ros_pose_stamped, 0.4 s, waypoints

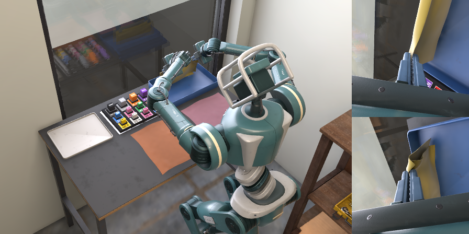R 669 -206 130, 66 3 -75, -75 -2 -66, 2. L 662 -15 131, 65 3 -76, -76 -2 -65, 2. Base. Camera -753 961 1493, 57 -43 -70, -57 -82 3
right_pose: {position: {x: 0.6695, y: -0.2058, z: 0.1301}, orientation: {x: -0.671, y: 0.653, z: -0.240, w: 0.255}}
right_gripper: {position: 0.0022}
left_pose: {position: {x: 0.6620, y: -0.0150, z: 0.1314}, orientation: {x: -0.674, y: 0.651, z: -0.240, w: 0.253}}
left_gripper: {position: 0.0023}
base: {forward: 0.0000, left: 0.0000, turn_left: 0.000}

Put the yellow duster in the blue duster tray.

right_pose: {position: {x: 0.6062, y: -0.2083, z: 0.0705}, orientation: {x: -0.695, y: 0.677, z: -0.164, w: 0.176}}
right_gripper: {position: 0.0000}
left_pose: {position: {x: 0.5992, y: -0.0174, z: 0.0721}, orientation: {x: -0.698, y: 0.673, z: -0.167, w: 0.178}}
left_gripper: {position: 0.0000}
base: {forward: 0.0000, left: 0.0002, turn_left: 0.000}
